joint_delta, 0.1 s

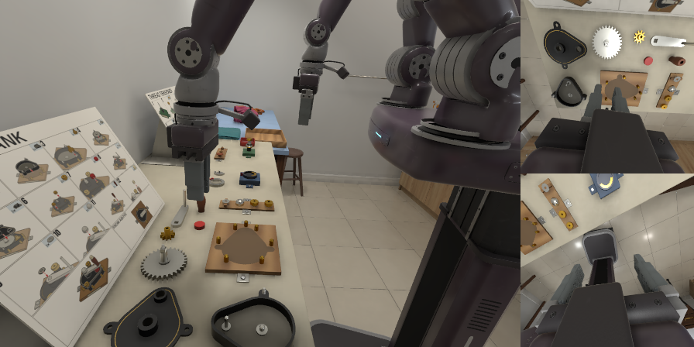R joints -12 6 19 128 0 27 12, 325 -132 251, 0 0 -100, 0 -100 0, 94. L joints 12 38 13 96 0 32 -4, 470 275 172, 0 0 -100, 13 -99 0, 22. Torso joints 839. Base. Camera 273 661 387, 20 -90 -38, -97 -24 7

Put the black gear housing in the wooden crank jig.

R500500500500500500501500 L543496534539500432552501 B500500500
